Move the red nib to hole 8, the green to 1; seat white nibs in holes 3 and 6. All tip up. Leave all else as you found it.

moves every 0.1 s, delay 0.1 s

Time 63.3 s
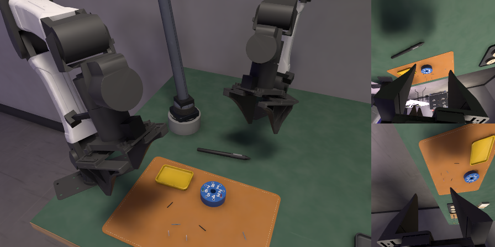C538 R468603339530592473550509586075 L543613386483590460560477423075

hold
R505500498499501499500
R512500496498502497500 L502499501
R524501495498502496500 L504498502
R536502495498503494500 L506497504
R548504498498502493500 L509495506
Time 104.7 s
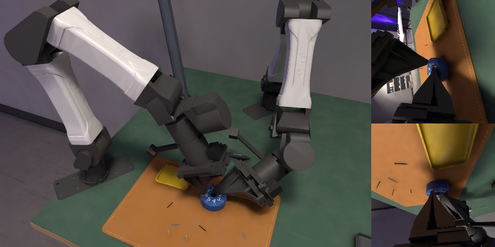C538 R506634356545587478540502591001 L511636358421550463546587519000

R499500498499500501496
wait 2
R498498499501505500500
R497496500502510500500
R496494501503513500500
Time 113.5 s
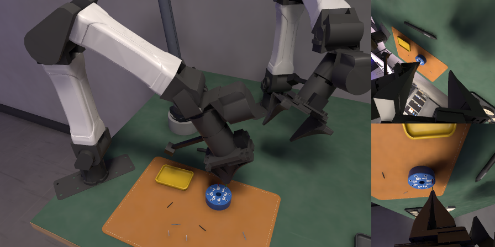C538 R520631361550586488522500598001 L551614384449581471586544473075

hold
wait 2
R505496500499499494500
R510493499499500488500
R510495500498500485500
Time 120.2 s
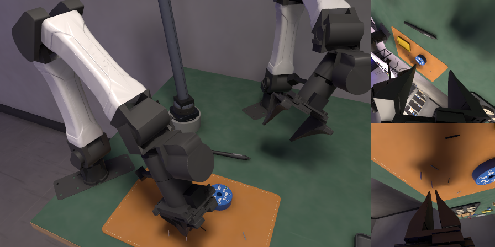C538 R497634331539587470563499578012 L551614384449581471586544473075

R501510497499499500500
R502506498
hold
hold
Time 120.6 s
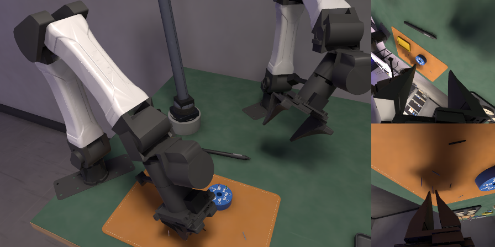C538 R497638331538587470562499578012 L551614384449581471586544473075

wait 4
R501500499499500500497
hold
hold
R500500498
hold
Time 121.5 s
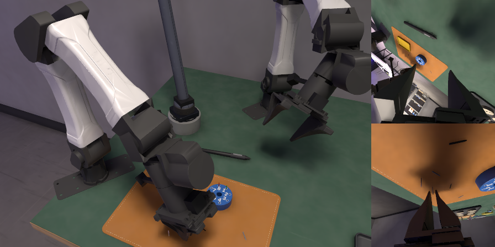C538 R497638331539587470562499578010 L551614384449581471586544473075

R500500498499500500497
hold
hold
hold
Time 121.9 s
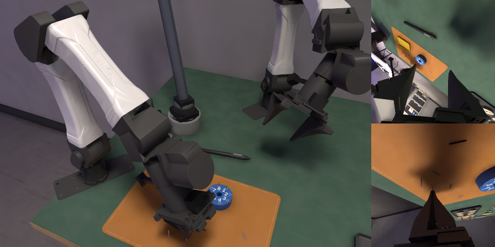C538 R497638331539587470562499578001 L551614384449581471586544473075

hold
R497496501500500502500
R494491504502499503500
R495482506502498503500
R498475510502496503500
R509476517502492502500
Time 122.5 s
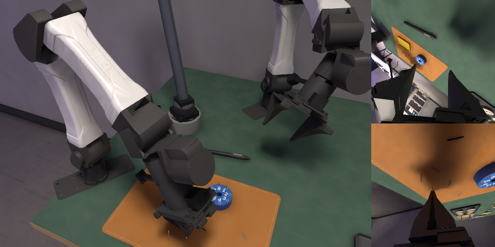C538 R497635331539587470562499579001 L551614384449581471586544473075

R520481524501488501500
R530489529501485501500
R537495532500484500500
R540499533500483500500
